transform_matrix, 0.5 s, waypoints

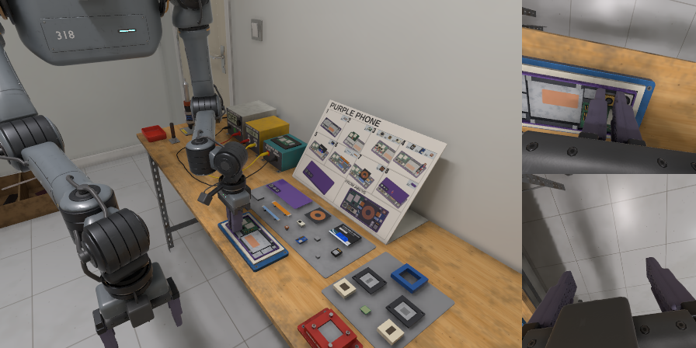R 598 -103 99, 0 0 -100, 0 -100 0, 94. L 363 190 33, 0 0 -100, -100 -2 0, 12. Base. Camera 973 -103 603, -73 45 -52, 53 85 -1
right matrix: 1.000 0.000 0.000 0.598 0.000 -1.000 0.000 -0.103 0.000 0.000 -1.000 0.099; gripper: 0.094
left matrix: 0.015 -1.000 0.000 0.363 -1.000 -0.015 -0.002 0.190 0.002 0.000 -1.000 0.033; gripper: 0.012
base: 0.000 0.000 0.000

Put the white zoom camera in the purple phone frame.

left matrix: 0.016 -1.000 0.000 0.365 -1.000 -0.016 -0.002 0.194 0.002 0.000 -1.000 0.040; gripper: 0.027
